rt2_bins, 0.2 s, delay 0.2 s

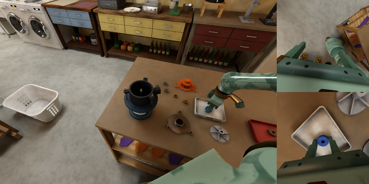R 314 -541 18, 1 0 -100, -37 93 -1, 38. L 404 402 358, 0 0 -100, 0 -100 0, 110. Base. Head -23 48. Camera 122 -31 574, 61 -26 -74, -39 -92 0

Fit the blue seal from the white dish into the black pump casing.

0 128 128 130 128 128 128 255 128 128 128 128 128 128 0 128 128 128 128 128
